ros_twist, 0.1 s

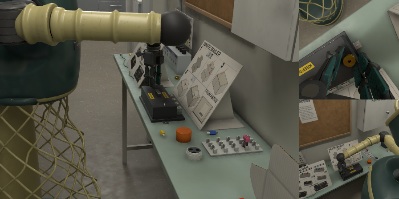R 443 296 941, 0 0 -100, 43 90 0, 34. Camera 741 -1325 1532, -17 91 -38, 98 20 2

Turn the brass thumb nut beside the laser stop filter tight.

twist: {linear: {x: 0.000, y: 0.000, z: 0.000}, angular: {x: -0.01, y: 0.04, z: 1.97}}
gripper: {position: 0.034}
